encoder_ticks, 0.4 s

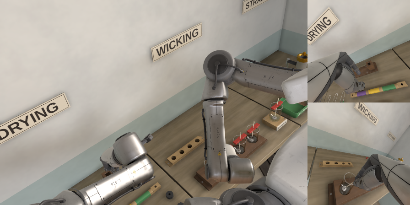R joints 100 7 -112 120 -117 105 4, 410 -42 128, 32 -4 -95, 71 -65 27, 0, tips 17 42 135, 18 58 136, 7 47 80, -11 43 71. L joints 89 82 -106 140 41 -69 107, 553 291 251, 0 0 -100, -97 -26 0, 14, tips 15 -29 134, 16 -71 136, 7 -47 80, -11 -44 71. Torso joints 779. Base. Camera -53 475 1040, 66 -40 -64, -61 -78 -14
3180,2122,772,3415,716,3241,2092,0,17,42,135,18,58,136,7,47,80,-11,43,71,3060,2984,840,3642,2509,1268,3270,14,15,-29,134,16,-71,136,7,-47,80,-11,-44,71,779,0,0,2048

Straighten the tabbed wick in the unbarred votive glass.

3202,2137,779,3421,733,3218,2074,0,17,43,134,18,54,135,7,47,77,-11,43,69,3062,2985,841,3643,2511,1268,3269,14,14,-29,134,17,-70,135,7,-47,79,-11,-44,71,778,0,0,2048
